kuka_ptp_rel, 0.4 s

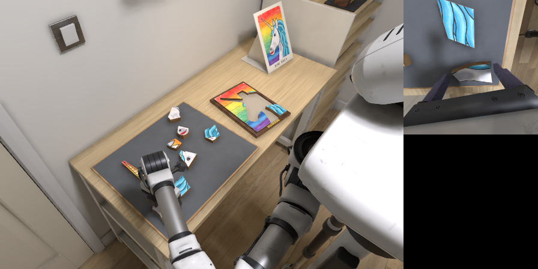R joints -99 87 88 126 91 93 52, 555 236 43, 0 1 -100, -98 -20 0, 101. Torso joints 531. Base. Camera 188 458 842, 45 -49 -74, -74 -67 0

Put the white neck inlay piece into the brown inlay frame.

PTP_REL {A1 0.02, A2 -0.50, A3 1.07, A4 -0.02, A5 1.03, A6 -0.58, A7 -0.01}
